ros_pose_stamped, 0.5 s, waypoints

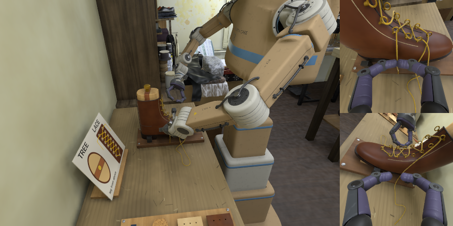R 373 -110 151, 26 84 -47, 84 4 54, 15, tips 0 -16 130, 0 16 130. L 416 66 94, 13 -80 -59, -99 -9 -10, 0, tips 0 8 130, 0 -5 132. Base. Camera 447 828 642, -4 -86 -51, -100 8 -5
right_pose: {position: {x: 0.3726, y: -0.1104, z: 0.1507}, orientation: {x: -0.490, y: -0.703, z: -0.490, w: 0.157}}
right_gripper: {position: 0.0150}
right_thumb: {thumb_x: 0.0000, thumb_y: -0.0159, thumb_z: 0.1302}
right_index: {index_x: 0.0000, index_y: 0.0157, index_z: 0.1305}
left_pose: {position: {x: 0.4160, y: 0.0660, z: 0.0937}, orientation: {x: 0.643, y: -0.618, z: 0.361, w: 0.272}}
left_gripper: {position: 0.0000}
left_thumb: {thumb_x: 0.0000, thumb_y: 0.0079, thumb_z: 0.1298}
left_index: {index_x: 0.0000, index_y: -0.0049, index_z: 0.1315}
base: {forward: 0.0000, left: 0.0000, turn_left: 0.000}

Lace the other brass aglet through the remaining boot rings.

right_pose: {position: {x: 0.3617, y: -0.0931, z: 0.1546}, orientation: {x: -0.271, y: -0.821, z: -0.498, w: 0.064}}
right_gripper: {position: 0.0152}
right_index: {index_x: 0.0000, index_y: 0.0158, index_z: 0.1304}
left_pose: {position: {x: 0.3955, y: 0.0628, z: 0.1390}, orientation: {x: 0.645, y: -0.591, z: 0.387, w: 0.291}}
left_gripper: {position: 0.0006}
left_thumb: {thumb_x: 0.0000, thumb_y: 0.0046, thumb_z: 0.1284}
left_index: {index_x: 0.0000, index_y: 0.0021, index_z: 0.1272}
base: {forward: 0.0000, left: -0.0001, turn_left: 0.000}
